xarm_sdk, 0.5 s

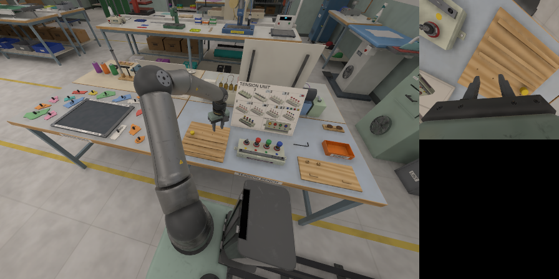R 54 -526 118, 0 0 -100, 78 63 0, 42. Base. Camera -48 75 735, 16 -62 -77, -97 -25 0
arm.set_servo_cartesian([54.4, -525.7, 118.4, -180.0, 0.3, 128.8])
arm.set_gripper_position(322)
base.move(0.0, 0.0, 0.0)

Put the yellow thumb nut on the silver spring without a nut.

arm.set_servo_cartesian([139.3, -529.1, 105.5, -179.8, 0.1, 149.9])
